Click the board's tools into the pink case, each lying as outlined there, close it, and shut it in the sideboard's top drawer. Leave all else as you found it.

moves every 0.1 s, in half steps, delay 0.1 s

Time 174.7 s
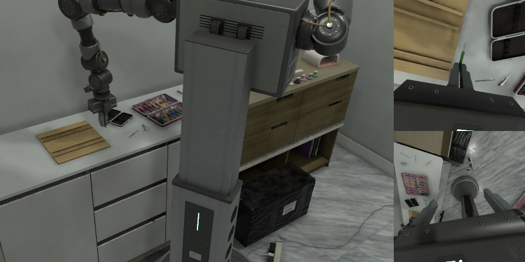C532 R579640664500600500591500459110e609536614 L419750644500600500577500564005e400619641

L576500592500496500500
L578500593500496500500e530536537
L576500594500496500500e536536543
L579500595e543540546
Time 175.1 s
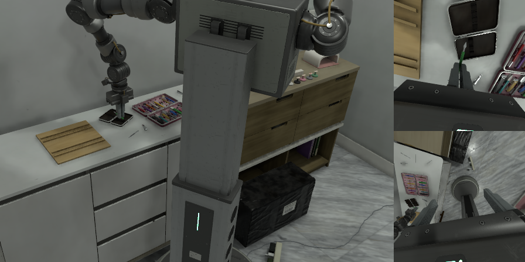C532 R579640663500600500591500459110e609536614 L434750663500600500575500566005e404625647

L578500592500496500500
L578500592
L576500594501496502500
L579500595
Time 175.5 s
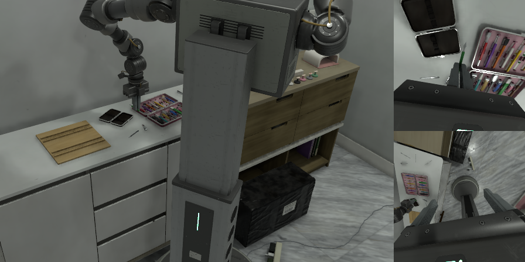C532 R579640664500600500591500459110e609536614 L449750682501600500573500568005e413633656

L578502593501496502500
L578506593500496500500
L578510592500496500500
L573518584
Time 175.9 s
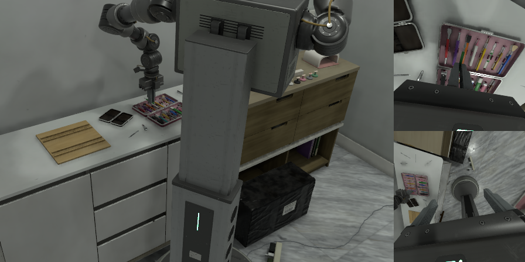C532 R579640664500600500591500459110e609536614 L464751701500600500572500570005e428642667

L562524573501498502500
L542528550
L523524527502498501500
L507516510
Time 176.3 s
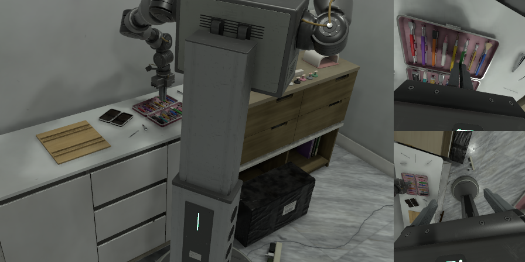C532 R580640664500600500591500459110e609536614 L475755714500600499571501571005e446648675

hold
hold
L499500498
hold
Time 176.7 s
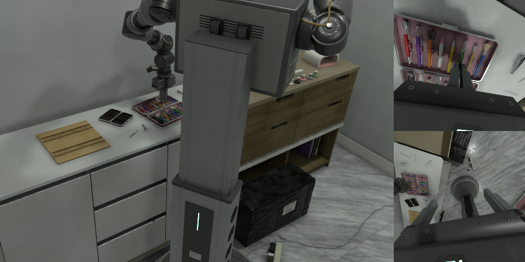C532 R579640663500600500591500459110e609536614 L476757715500600500570500571005e448649675

L500504500
L500510500500502500500
L499516498
L500516500
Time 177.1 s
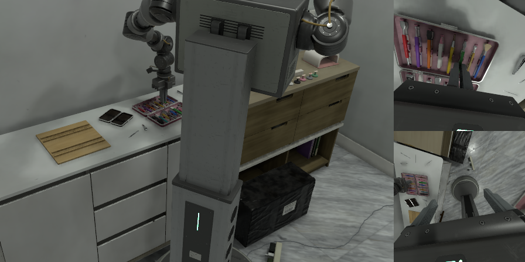C532 R580640664500600500591500459110e609536614 L476758715500600500571500570005e449650675

L500512500
hold
L499502498500500500510
L500502500500500500507
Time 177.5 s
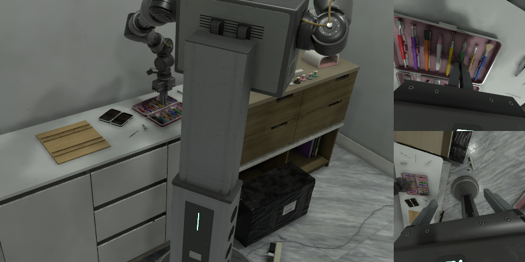C532 R580640664500600500591500459110e609536614 L476760715500600500571500570005e451651675

hold
hold
hold
hold
L499492498
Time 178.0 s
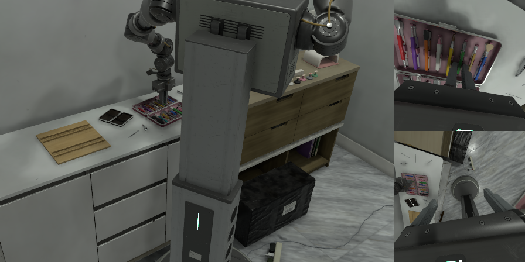C532 R579640664500600500591500459110e609536614 L476761715500600500571500570012e451652675

L499482498
L495482504
L489490512
L486498515
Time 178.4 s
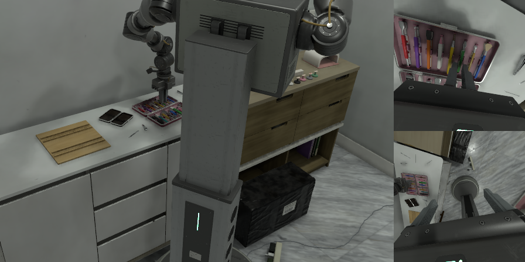C532 R579640663500600500591500459110e609536614 L475758715500600500571500570012e449650675

L491500511
hold
hold
L502500499500500500488
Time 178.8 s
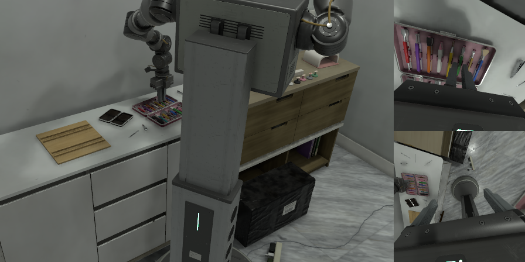C532 R579640664500600500591500459110e609536614 L473758717500600500571500570012e450650676

hold
hold
hold
L500502500
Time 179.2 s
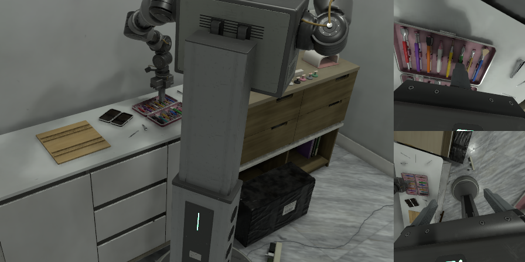C532 R579640664500600500591500459110e609536614 L474758717500600500571500570000e450650676

L499508498
L499516498
L499520498
L500520500
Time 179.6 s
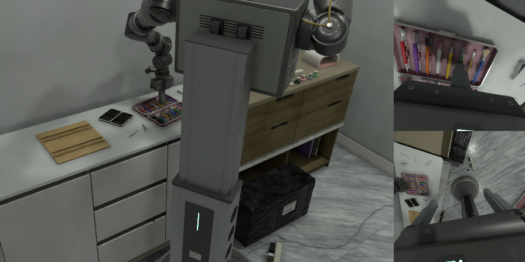C532 R579640663500600500591500459110e609536614 L474760717500600500571500570000e451651676

hold
hold
hold
hold
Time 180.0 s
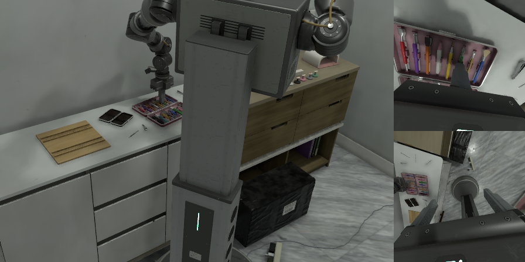C532 R580640663500600500591500459110e609536614 L474760717500600500571500571000e452651676

L499510498
L499500498500500500540
L500478500500500500540
L500454500500500500540
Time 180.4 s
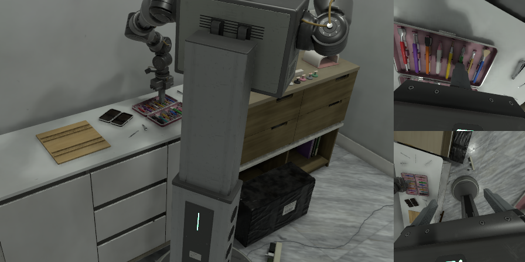C532 R579640664500600500591500459110e609536614 L474759717500600500571500570000e451651676

L500436500500500500540
L499434496500500500531
L499450498
L500472500
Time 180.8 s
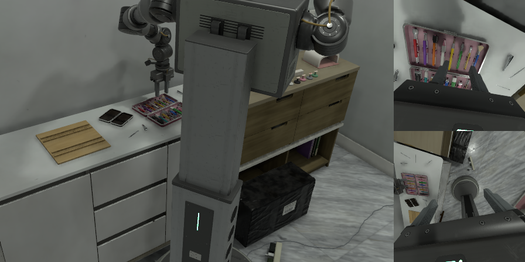C532 R580640663500600500591500459110e609536614 L474748717500600500571500570050e444645676

L501488502
hold
hold
hold
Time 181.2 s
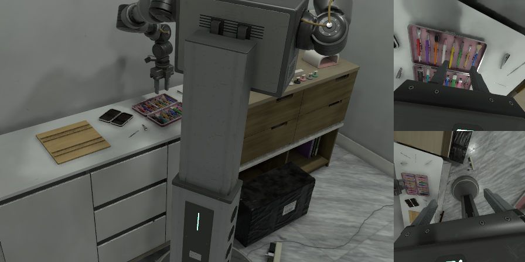C532 R579640664500600500591500459110e609536614 L473745717500600500571500570050e442643676

hold
hold
Le501494504
L500502500499494498500
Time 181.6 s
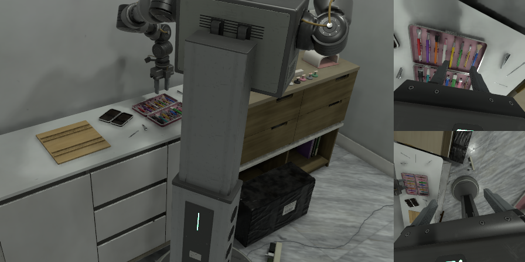C532 R579640663500600500591500459110e609536614 L473745717500600500571500570050e442643676

L501502498497484497500e502492506
L502504493494472495500e504490507
L500504492490460495500e507488510
L497504490488450493500e507486510
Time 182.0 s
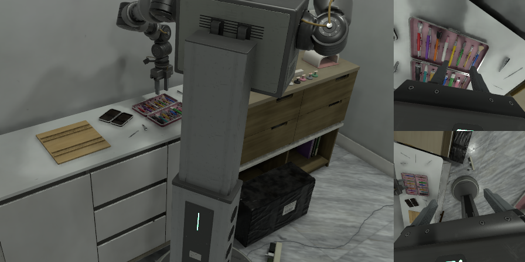C532 R579640664500600500591500459110e609536614 L474746716502600498561501579050e443641677

L495502491485442492500e505484511
L491500492481434493500e507480510
L488496493479430494500e508478514
L484490496478428496500e508476514
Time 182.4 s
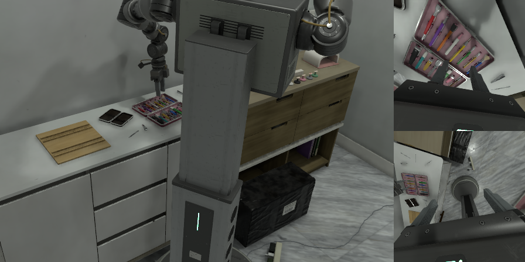C532 R579640664500600500591500459110e609536614 L472746715510599489524508597050e444638679

L479484498477424499500e504474513
L477480501475426501500e505476511
L474476504475430501500e503476510
L475474506476438503500e507478508
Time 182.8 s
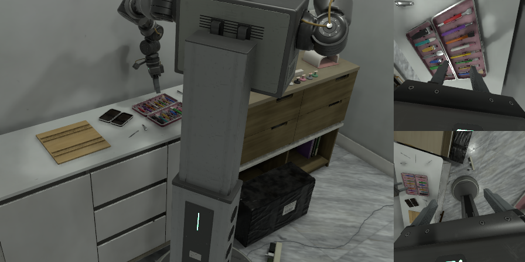C532 R579640664500600500591500459110e609536614 L468743714519596481474524593050e445633682

L474474504478444504500e503480511
L478474504481452506500e502480508
L482478503485462505500e500484506
L487482504489474503500e503490503
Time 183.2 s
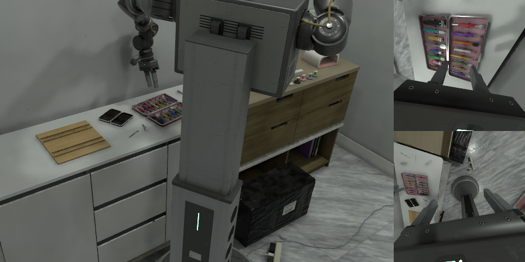C532 R579640664500600500591500459110e609536614 L463738715525594475441535573050e446629684

L492490502492484502500e504496501
hold
hold
L499500498
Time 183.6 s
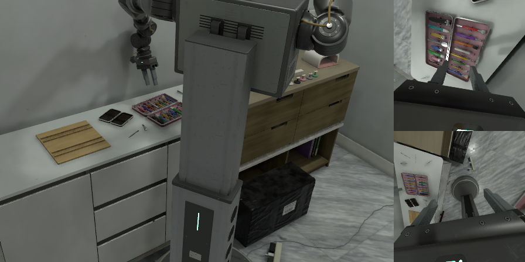C532 R579640664500600500591500459110e609536614 L462736716526593474434537565050e446628684

hold
hold
L500498500502500499530
hold
L500498500
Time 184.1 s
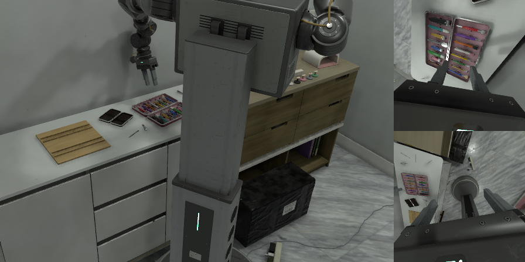C532 R579640664500600500591500459110e609536614 L462736716526593474434537565050e446628684

L500498500499502498500
hold
hold
hold
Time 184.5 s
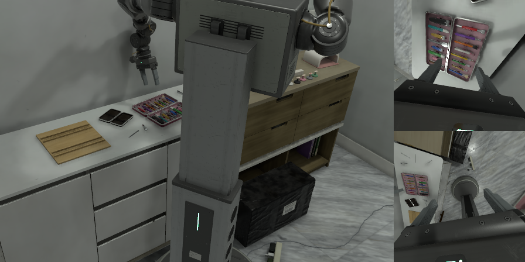C532 R579640664500600500591500459110e609536614 L462736716527593474435538566080e446628684

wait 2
R500504500 L500504500
R500518500e500518500 L500518500e500516500
R500536500e500536500 L500534500e500534500
R502550499e500548500 L499548498e500548500
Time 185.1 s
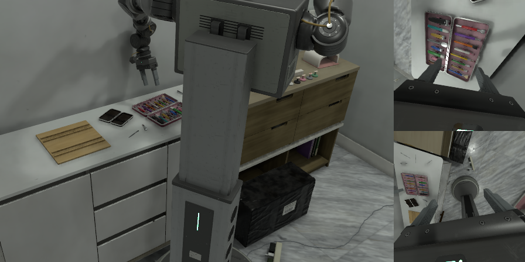C532 R579641664500600500591500459110e609537615 L462737716527593474435538566080e446629684

R500552500e501548502 L500552500e504552499
R500550500e501548504 L500552500e504550501
R499540498e499544498 L502542499e498542501
R501524498e500530494 L500524500e492526500
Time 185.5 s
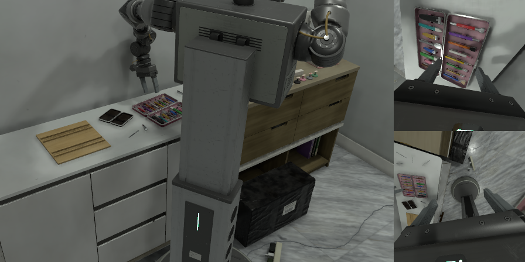C532 R579652664500600500591500459110e609547615 L462748716527593474435538566080e447639684

hold
L500498500
hold
hold
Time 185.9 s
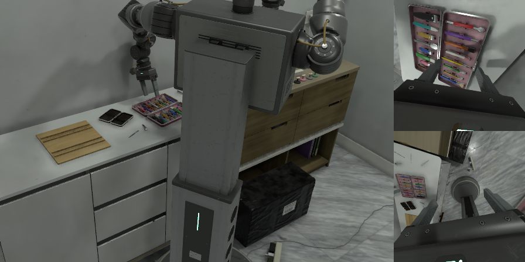C532 R579655663500600500591500459110e609550614 L462751716527593474435538566080e446642684

hold
L500506500
R500500500 L500514500
L501526498501498502500
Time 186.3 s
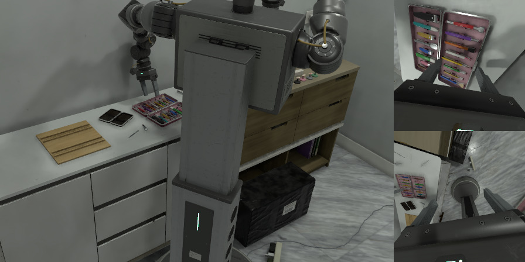C532 R580655664500600500591500459110e609550614 L462751716527593474435538566080e446642684

L502534499
L502530499
L502522499
L503510497
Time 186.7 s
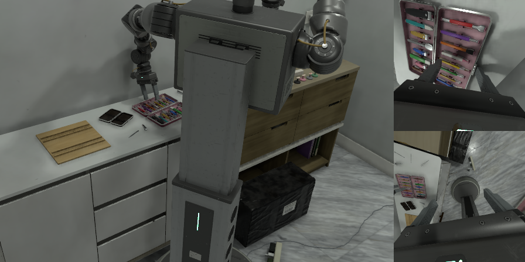C532 R579655664500600500591500459110e609550614 L462757716527593474434537565080e449648684

L508502491
L508488491
L503476495
L503464497
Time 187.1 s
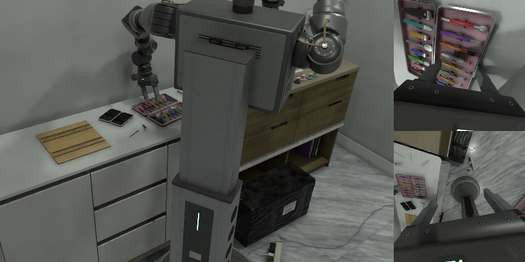C532 R579655664500600500591500459110e609550614 L463757715526593474434537565080e449648684

L505454496
L510448491501500502500
L512446486501500504500
L518446482504500505500
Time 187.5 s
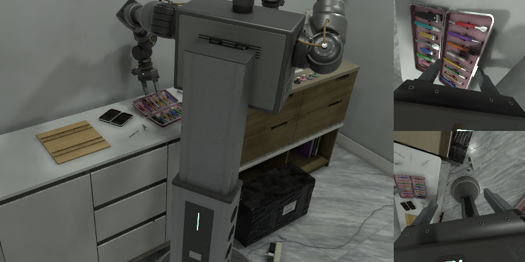C532 R579655664500600500591500459110e609550614 L464749714526593475434536565080e443640683

L521450479506500507500
L526454475509500508500
L529458470509500508500
L532464467509500510500e476470490
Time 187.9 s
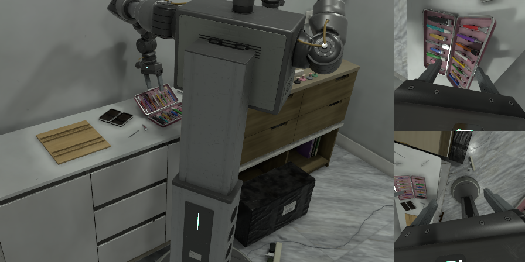C532 R579655664500600500591500459110e609550614 L468739710521595479432530567080e435631681

L535468464509500510500e483472493
L539474463509500510500
L538478461509500510500
L540486461512500513500
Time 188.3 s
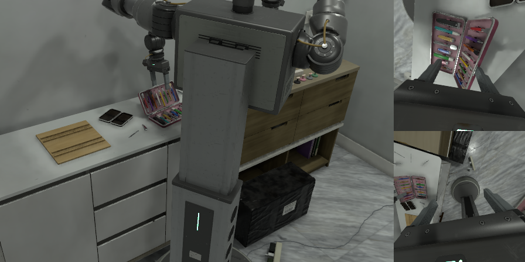C532 R579655664500600500591500459110e609550614 L474733704514598486430520569080e431626679

L540492461515500514500
L540500461515500516500
L538504461515502516500
L537512464519502521500
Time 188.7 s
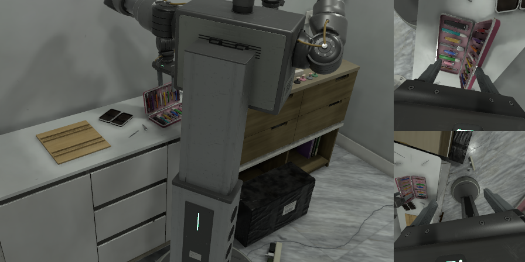C532 R579655663500600500591500459110e609550614 L482730696504600496428505570080e433625681

L534514467521500523500e579514539
L523506479515500516500e561506530
L510494491e522496512
L499490498e501492502
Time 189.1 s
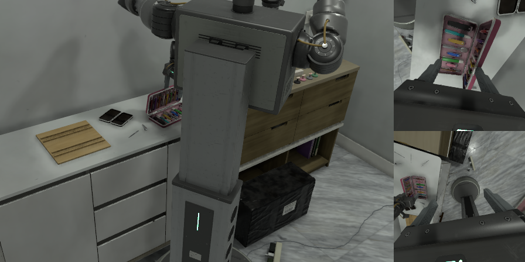C532 R580655664500600500591500459110e609550614 L488732690490599510429486569080e446627687

L498494499
hold
hold
hold
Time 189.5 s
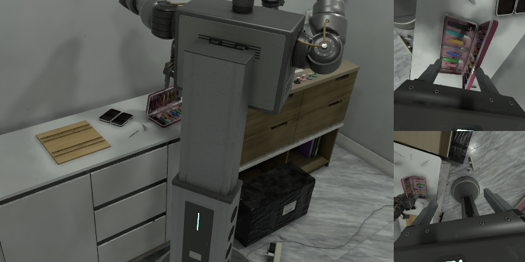C532 R579655663500600500591500459110e609550614 L488730690489599510429486569080e447626688

hold
L475498526499502498470
L452500548
L456510542
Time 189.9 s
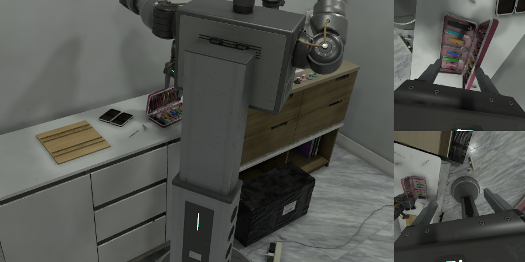C532 R580655664500600500591500459110e609550614 L487730691490599509430486570080e445626687

L482522516
L502524499
L510522493502500501500
L518518484508500506500
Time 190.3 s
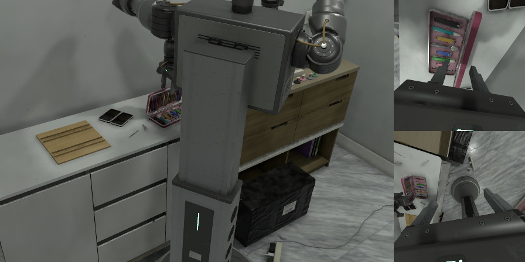C532 R579655664500600500591500459110e609550614 L482734696490599509430487570050e441627685

L525514474512500511500
L531516466515500514500
L533520465517500516500e600530528
L525526474518500518500
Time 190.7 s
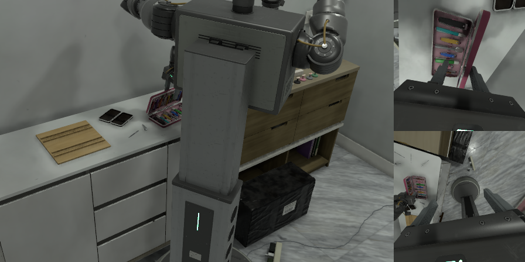C532 R579655663500600500591500459110e609550614 L486737692484597516431477569050e450631688

L518528484518500518500
L516532485515500516500
L519536480512500513500
L519538480
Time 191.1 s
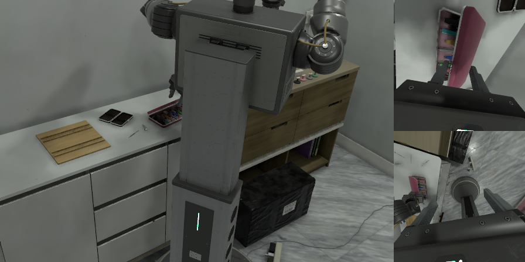C532 R580655664500600500591500459110e609550614 L491743688473592527435462565050e469639692

L516538483
L511536488
L508532491
L505526494
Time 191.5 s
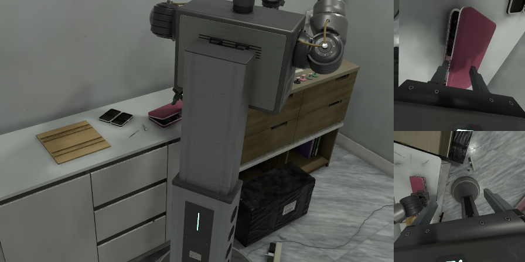C532 R580655664500600500591500459110e609550614 L494750684470591530436458564050e478647691

L505520494
L507510494
L510500491
L511492488
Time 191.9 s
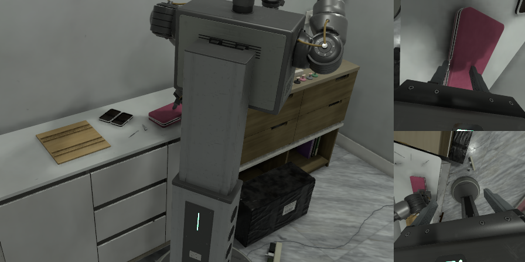C532 R579655664500600500591500459110e609550614 L495755683470591530436458564050e480651690

L511488488
L508480491497500497500
L505474494491500492500
L503472495483500484500e440458510
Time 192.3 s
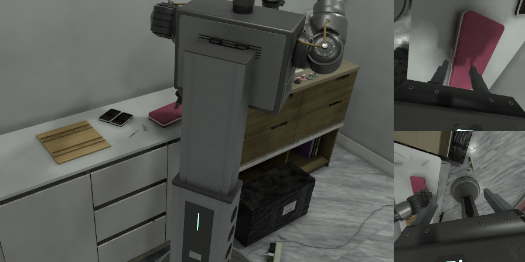C532 R580655663500600500591500459110e609550614 L497752681471591529436459564050e481650690

L503474495477500478500
L505474494474500475500
L507470494473500473500
L508472493476500476500
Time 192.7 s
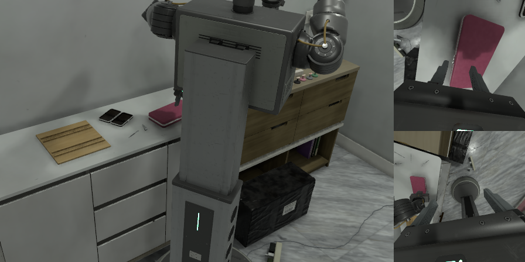C532 R580655664500600500591500459110e609550614 L498747680483597516431477569050e466642691

L507476494479500479500
L505482496485500484500
L504488499490500488500
hold
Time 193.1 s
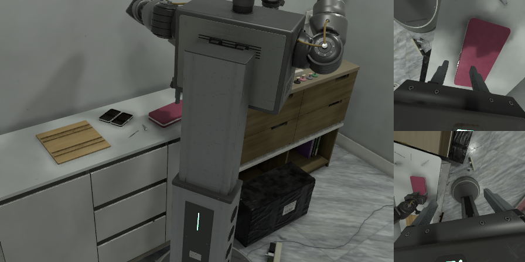C532 R579655663500600500591500459110e609550614 L499742679497600502429497571050e452637688

hold
hold
B500500502
B500500509
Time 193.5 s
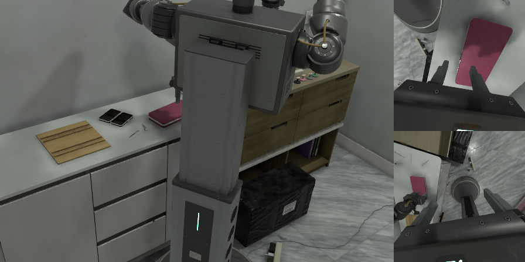C532 R580655664500600500591500459110e609550614 L499741679500600500429500571050e450636688

B500500519
L498500499 B500500531
L496500499 B500500540
R494500500 B500500549
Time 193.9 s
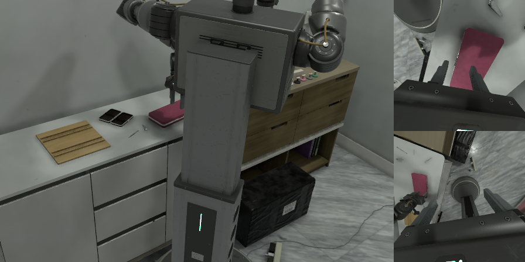C532 R573655666500600500594500465110e606550618 L492741676500600500425500566050e444636683

B500500556
B500500564
R500498500 L499498498 B500500570
B500500576
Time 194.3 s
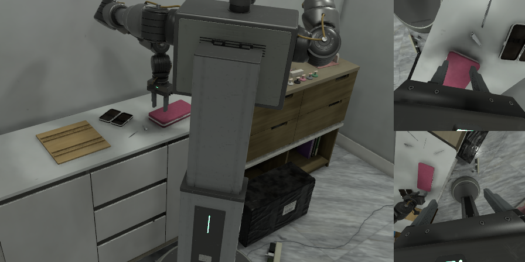C532 R553655671500600500598500482110e595551629 L472741667500600500415500552050e425636667

L498500499 B499500579
B499500581
B500500583
B500500581
